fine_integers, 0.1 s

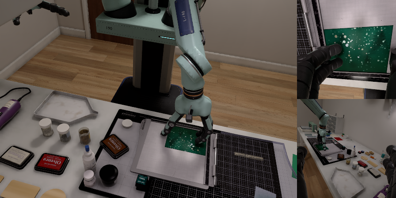R 539 -302 304, 60 79 -7, 80 -60 11, 152, tips 0 -92 177, 15 90 178, -15 90 178. L 723 333 43, 2 16 -99, 2 -99 -16, 97, tips 0 101 173, 15 -19 178, -15 -19 178. Camera 1329 292 690, -75 -15 -65, -25 97 5
53916,-30209,30379,-17149,-9770,-16935,15230,0,-9175,17672,1517,9013,17823,-1517,9013,17823,72299,33257,4343,-29769,-209,-262,9717,0,10083,17290,1517,-1883,17819,-1517,-1883,17819

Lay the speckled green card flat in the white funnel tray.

53930,-30214,30366,-17148,-9768,-16937,15230,0,-9174,17672,1517,9011,17824,-1517,9011,17824,72306,33488,4078,-29723,-213,-251,9875,0,10205,17172,1517,-1873,17824,-1517,-1872,17824
